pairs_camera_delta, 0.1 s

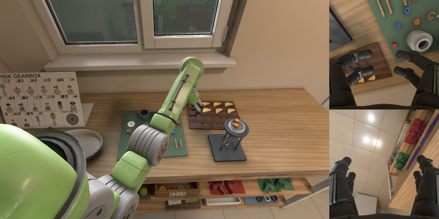R 582 284 447, 0 70 72, -38 -67 64, 126, tips 18 -74 147, 18 74 147, -18 74 147, -18 -74 147. L 105 12 762, 4 64 77, -93 -27 27, 40, tips 18 28 130, 18 -28 130, -18 -28 130, -18 28 131. Base. Head 28 46. Camera 705, 0 -70 -72

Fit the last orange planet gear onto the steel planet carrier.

R: position x=+0 y=+0 z=+0 rotation rx=-0.1 ry=+0.0 rz=+0.0 | L: position x=-43 y=+3 z=+27 rotation rx=-2.0 ry=+3.4 rz=+5.0 thumb thumb_x=+0 thumb_y=+0 thumb_z=+0 index index_x=+0 index_y=+0 index_z=+0 middle middle_x=+0 middle_y=+0 middle_z=+0 ring ring_x=+0 ring_y=+0 ring_z=+0 | base forward=+0 left=+0 turn_left=+0.0
